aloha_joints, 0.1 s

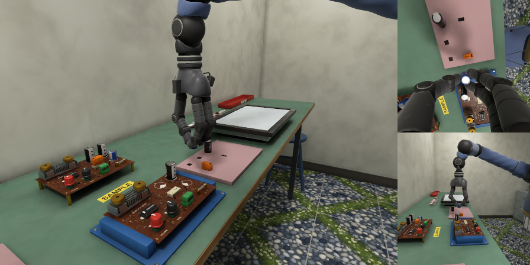R joints 115 14 -105 105 -75 22 4, 686 70 110, -1 0 -100, -100 6 1, 8, tips 0 -16 176, 15 15 178, -15 13 177. Torso joints 524. Camera 279 472 311, 65 -69 -31, -73 -69 -1
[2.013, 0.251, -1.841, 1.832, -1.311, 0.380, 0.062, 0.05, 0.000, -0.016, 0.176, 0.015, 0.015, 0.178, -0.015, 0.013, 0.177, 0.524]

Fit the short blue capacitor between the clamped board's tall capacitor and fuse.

[1.990, 0.215, -1.783, 1.839, -1.332, 0.378, 0.493, 0.00, 0.000, 0.002, 0.168, 0.015, -0.001, 0.171, -0.015, 0.000, 0.172, 0.523]
